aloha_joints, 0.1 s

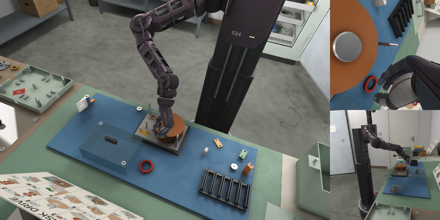R joints 60 52 -89 103 32 -46 -10, 534 -202 126, 47 -46 -75, 41 87 -28, 13, tips 13 27 105, 20 52 105, 6 52 105, -8 34 55, -18 32 50. Torso joints 826. Base. Camera 987 -20 799, -63 -22 -74, -37 93 5
[1.054, 0.913, -1.546, 1.794, 0.553, -0.800, -0.181, 0.16, 0.013, 0.027, 0.105, 0.020, 0.052, 0.105, 0.006, 0.052, 0.105, -0.008, 0.034, 0.055, -0.018, 0.032, 0.050, 0.826, 0.000, 0.000, 0.000]

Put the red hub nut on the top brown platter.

[1.032, 0.859, -1.470, 1.663, 0.640, -0.780, -0.048, 0.15, 0.013, 0.027, 0.105, 0.020, 0.052, 0.105, 0.005, 0.052, 0.105, -0.008, 0.034, 0.054, -0.017, 0.032, 0.049, 0.826, 0.000, 0.000, 0.000]
